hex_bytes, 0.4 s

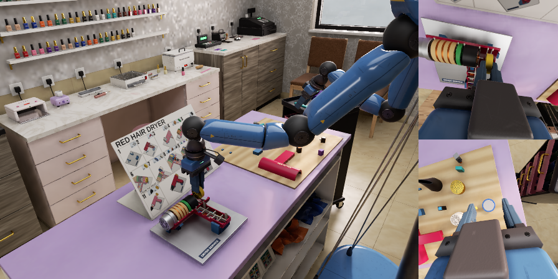R 447 571 1467, -36 86 35, 70 0 72, 60. L -63 625 861, 0 100 0, 63 0 78, 13. Base. Camera 730, -2 46 89, 100 4 0

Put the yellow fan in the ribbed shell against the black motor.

8008008008008008005C57FF7EE8E78197F6800FFF800800800
